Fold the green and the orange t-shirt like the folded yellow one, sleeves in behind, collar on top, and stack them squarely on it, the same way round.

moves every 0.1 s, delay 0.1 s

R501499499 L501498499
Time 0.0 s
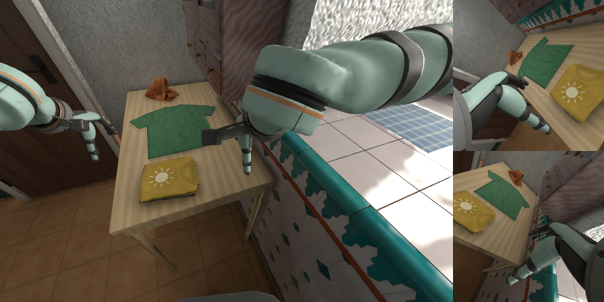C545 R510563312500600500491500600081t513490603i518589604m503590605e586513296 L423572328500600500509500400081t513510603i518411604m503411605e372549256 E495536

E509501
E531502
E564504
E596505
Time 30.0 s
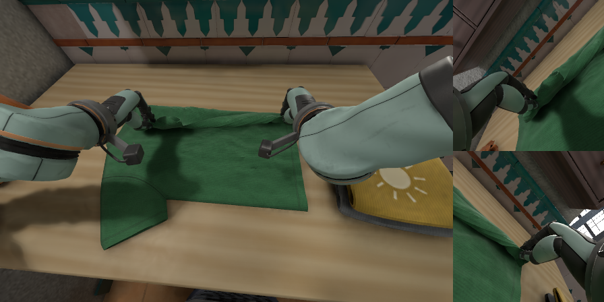C556 R531568320503588547507453588000t513532605i518543606m505541605e565480256 L455564315503592538493538408000t513470605i518458606m503460605e380546263 E505530

hold
R500497499
Re497500503 Le501505500
hold
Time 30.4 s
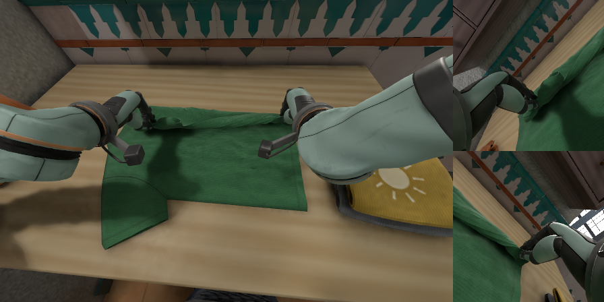C556 R531568321504588547507453588000t513532605i518543606m505541605e563480256 L455565315503592538493538408000t513470605i518458606m503460605e380547263 E505530

hold
hold
hold
hold
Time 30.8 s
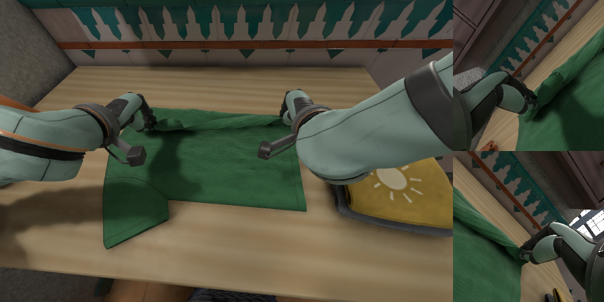C555 R531569321504588547507453588000t513532605i518543606m505541605e562480257 L455566316503592538493538408000t513470605i518458606m503460605e380548263 E505530

R501499501497500500500 L500499498499500500500
R501500503495500500500e512505505 L500502497498500500500
R501501504494500500500e515507506 L501504497497500500500
R502502505493500501500e513507506 L501504497496500501500
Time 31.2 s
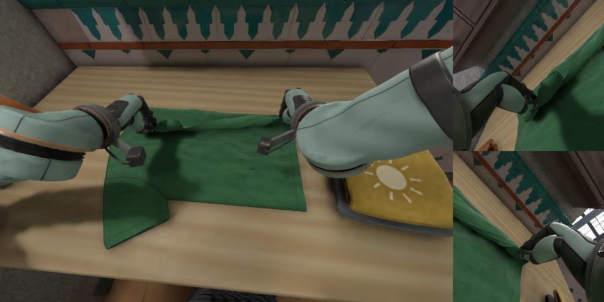C555 R531570322504590543507457590000t513532605i518543606m505541605e564481257 L455567315503593536493536407000t513470605i518458606m503460605e380548263 E505530

R502502506493500501500e512507506 L501504497496500501500
R502502505493500501500e512508506 L501504497496500500500
R501502505493500501500e510508506 L500505497495500500500
R501501505493500501500e509508506 L500505497496500501500
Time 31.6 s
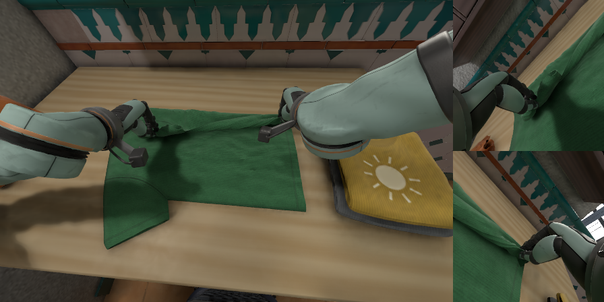C555 R532572325503595532507467594000t513532605i518543606m505541605e570483259 L455570314503595530493530405000t513470605i518458606m503460605e380548264 E505530

R501501504494500500500e508507506 L501504497497499501500
R502501503495500500500e506507505 L501503497497499500500
R502500502e504506504 L501500498498500500500
Re501504503
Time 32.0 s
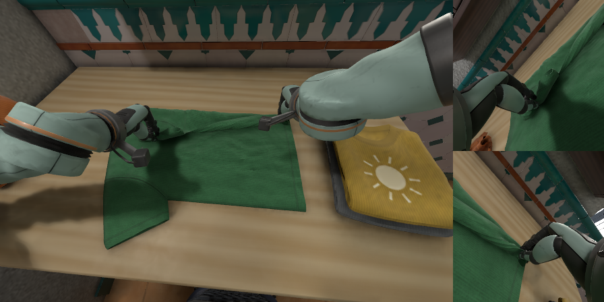C555 R532573327502597524508476597000t513532605i518543606m505541605e573485260 L455572313502597525493525403000t513470605i518458606m503460605e380548264 E505530

R500498499
hold
hold
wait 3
R501498499
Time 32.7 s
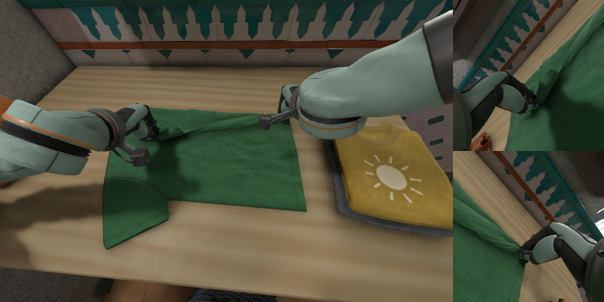C555 R532573327502597524507476597000t513532605i518543606m505541605e573485260 L455572313502597525493525403000t513470605i518458606m503460605e380548264 E505530

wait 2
R501499499499500500500 Lm501509494
Rt503522490i499488494m499497497e506505504 L501498499499500500500t502477490i498512494m500501498
R501498498499500501500t501499498i500507499m499514500 Lt500500498i500491501m500486501
Rt500482500i499519500m499525501e507506504 Lt500516500i500480500m500476501
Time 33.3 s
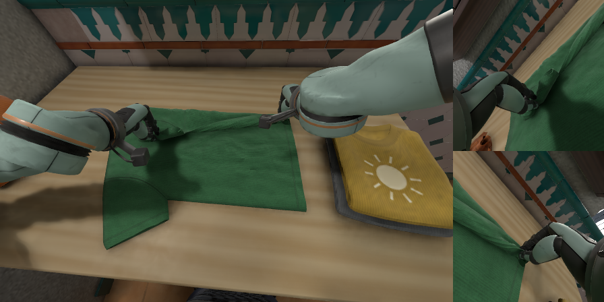C555 R532573327503597523507477597000t513532605i519542606m504541605e575486260 L455572313502597524493524403000t513470605i518458606m503460605e381548264 E505530

R501498498499500500500t500478500i497523500m500522500e507507504 L500498498499500500500t500520500i499479500m501478501
R500497498t500479500i498520499m500515499e506506503 L500497498i499481499m500485500
R500497498499500500500t500491500i499509500m500505499e506506503 L501496498499500500500t500508499i499491499
R500496498498500500500t500498500m500501500e506504502 L501495497498500501500t500502500i500497500
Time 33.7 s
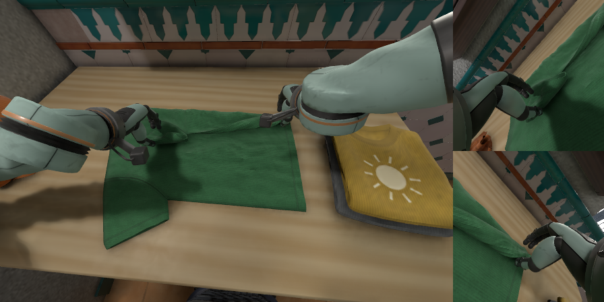C555 R532573326502598522508478597037t513514604i519563605m503565605e578488261 L455572313502597523493523403036t513485605i518437606m504436606e380548264 E505530

R501496497498500500500e506504502 L500495496498500501500
R501495497497500501500e507504501 L500495495497500500500
R500494496497500501500t500501500e507503500 L500494494497500500500
R500493495497500500500e506503500 L500492494497500500500
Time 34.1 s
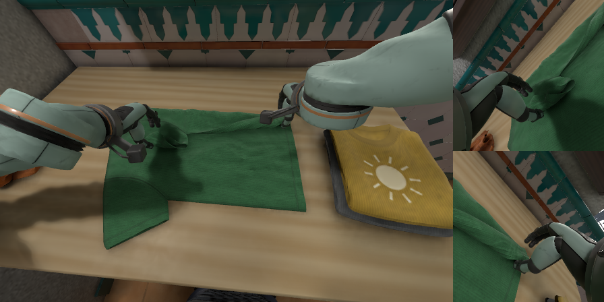C555 R532572325502598518508482598041t513512604i518566605m503566605e581489261 L455571312501598519493519402041t513488605i518434606m503434605e381546265 E505530

R500491494496500500500e507502499 L501491494496500500500
R500490494496500501500e507502499 L501490495496500500500
R502488495496500501500e509504498 L500488496497500501500
R502485496495500500500e511506499 L499486496497500501500
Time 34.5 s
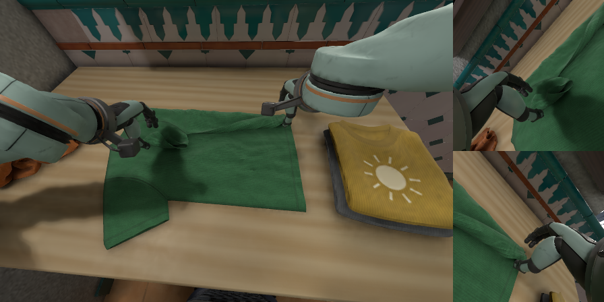C555 R532569323501599513508487599040t513513604i518566606m503566605e584489259 L455568310501599514493514401041t513487605i518434606m503434605e381543265 E505530

R503483496495500500500e512506499 L498484497497500500500
R504482496496500500500e512505498 L498482498497500500500
R504483496497500500500e511506499 L499483498
R503485497497500501500e509507500 L499486499498500500500
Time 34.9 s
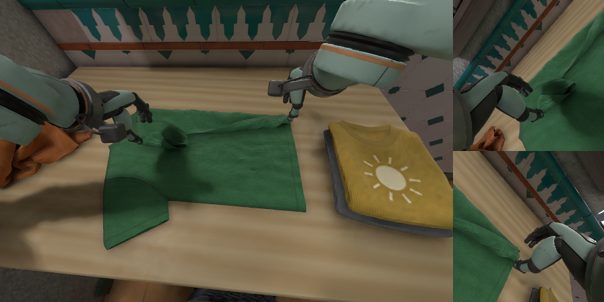C555 R533562322501600506508494600040t513513604i518566606m503566605e589491257 L454562308501600509493509401041t513487605i518434606m503434605e381538265 E505530

R502490498e505505501 L499491499
hold
hold
hold
